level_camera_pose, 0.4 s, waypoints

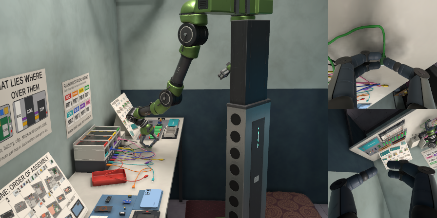R 404 343 2429, -73 68 9, -36 -26 -89, 19, tips 0 -19 130, 12 17 131, -12 18 130. L -107 716 2005, 13 98 -18, 97 -9 22, 3, tips 0 10 129, 12 -10 131, -12 -10 130. Base. Camera 735, -1 23 97, 100 3 0
R601586857427568509464474411019t500500500i500500500m500500500 L473679751513598482597491522003t500500500i500500500m500500500 B500500500

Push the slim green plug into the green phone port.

Rm500500499 L469666757479598496597520488000t500491494i500508495m500508496
